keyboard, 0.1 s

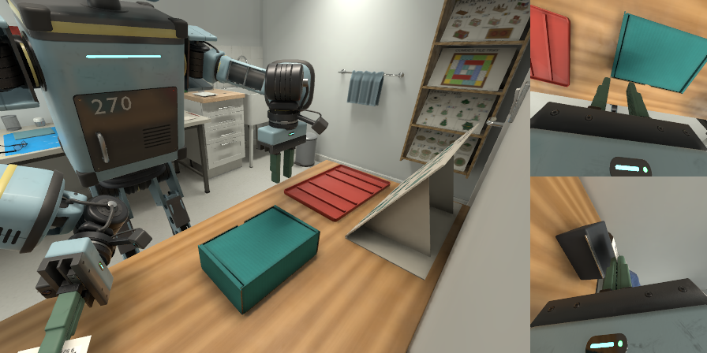R -249 314 162, 24 18 -95, 4 -98 -18, 0. L 41 259 519, 1 100 0, -72 1 -69, 30. Base. Camera 442, 0 45 89, 100 -1 0

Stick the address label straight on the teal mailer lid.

R> x1
